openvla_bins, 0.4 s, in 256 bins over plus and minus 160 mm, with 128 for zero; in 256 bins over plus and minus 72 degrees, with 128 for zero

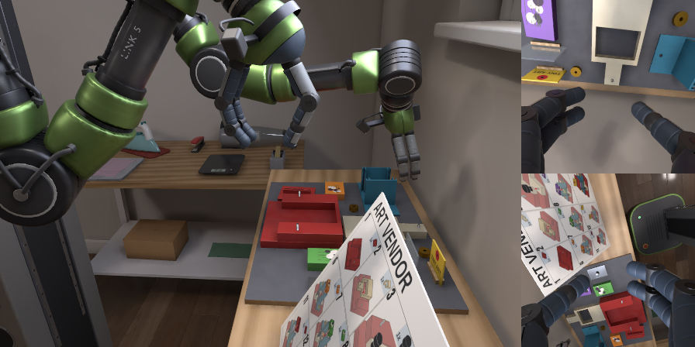R 9 -48 468, 4 92 40, -95 -9 31, 39, tips 0 -28 146, 12 27 147, -12 27 147. L 310 -13 813, 25 90 36, 11 -40 91, 49, tips 0 34 146, 12 -32 147, -12 -32 147. Base. Camera 506, -5 -92 -39

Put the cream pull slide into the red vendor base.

127 125 133 127 128 128 78 128 128 128 128 128 128 128 128 128 128 126 132 127 128 128 99 128 128 128 128 128 128 128 128 128 128 131 128
